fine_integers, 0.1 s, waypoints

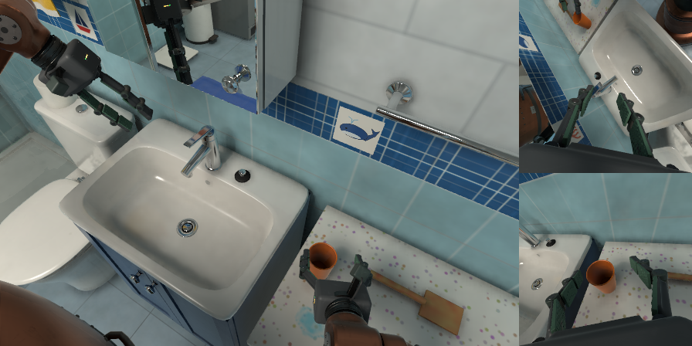R 586 -240 121, 74 35 -57, 43 -90 -1, 104. L 559 263 334, 32 -43 -85, -46 71 -53, 55. Camera 228 -275 857, 52 33 -79, 53 -85 -1
58642,-24016,12121,-25533,-5679,-13301,10400,55920,26350,33360,-8183,27325,-7710,5474

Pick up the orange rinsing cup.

57962,-22563,12121,-25441,-5659,-13352,10400,55946,26336,33351,-8179,27325,-7712,5472
